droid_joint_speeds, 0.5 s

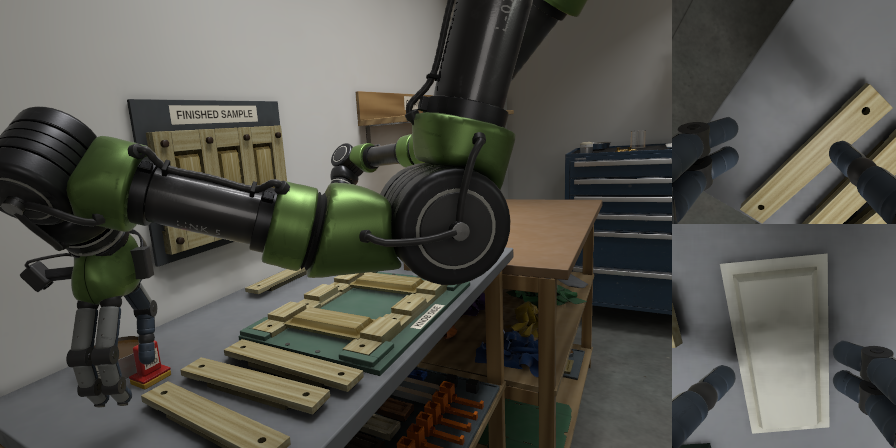R joints 13 36 49 38 -95 75, 656 -290 24, 1 -1 -100, 3 -100 2, 69, tips 0 -44 145, 12 43 147, -12 43 147. L joints 40 10 101 43 -110 98, 455 439 92, 0 0 -100, 54 -84 0, 64, tips 0 41 146, 12 -40 146, -12 -40 147. Torso joints 716. Base. Camera 3 678 320, 56 -81 -19, -83 -55 -9

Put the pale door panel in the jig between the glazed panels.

[0.00, 0.03, -0.11, 0.00, 0.06, -0.04, 0.45, 0.000, 0.000, 0.000, 0.000, 0.000, 0.000, 0.000, 0.000, 0.000, 0.00, 0.00, 0.00, 0.00, 0.00, 0.00, 0.49, 0.000, 0.000, 0.000, 0.000, 0.000, 0.000, 0.000, 0.000, 0.000, 0.000, 0.000, 0.000, 0.000]
